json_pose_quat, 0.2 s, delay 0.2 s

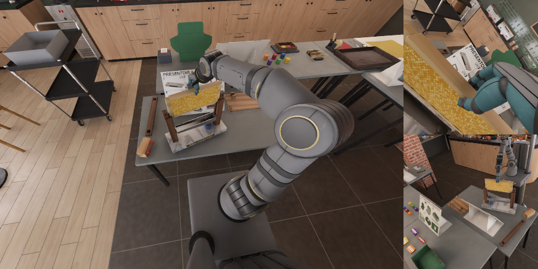R 512 105 362, 6 1 -100, 94 33 6, 16, tips 13 24 104, 17 53 105, 3 53 105. Base. Camera 10 149 770, 54 -8 -84, -15 -99 0
{"arm": {"position": [0.512, 0.105, 0.362], "rotation": [0.021, 0.577, 0.816, 0.024], "gripper": 0.016, "thumb": [0.013, 0.024, 0.104], "index": [0.017, 0.053, 0.105], "middle": [0.003, 0.053, 0.105]}, "base": [0.000, 0.000, 0.000]}

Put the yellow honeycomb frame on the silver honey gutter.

{"arm": {"position": [0.516, 0.108, 0.322], "rotation": [0.014, 0.580, 0.814, 0.010], "gripper": 0.001, "thumb": [0.015, 0.047, 0.096], "index": [0.017, 0.040, 0.101], "middle": [0.004, 0.042, 0.099]}}
